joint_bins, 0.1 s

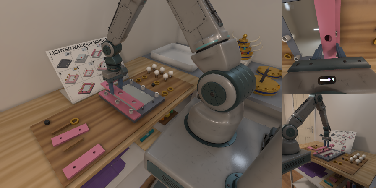R joints 13 37 16 113 -18 32 20, 529 -1 93, 0 1 -100, 8 100 1, 44. Torso joints 540. Base. Camera 19 410 534, 52 -62 -59, -77 -64 0

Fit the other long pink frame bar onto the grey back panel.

139 128 128 128 128 128 117 79 128 128 128 128
